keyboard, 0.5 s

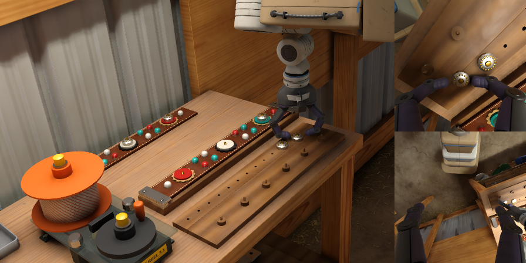R 466 414 1165, 0 100 0, -93 0 -38, 126, tips 0 -74 146, 0 74 147. L 172 699 1158, 0 100 0, -100 0 -4, 37, tips 0 27 130, 0 -26 130. Base. Camera 717, -6 49 87, 99 11 0

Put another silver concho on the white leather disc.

L> d1 f6 x10 thumb 0 4 0 index 0 4 0
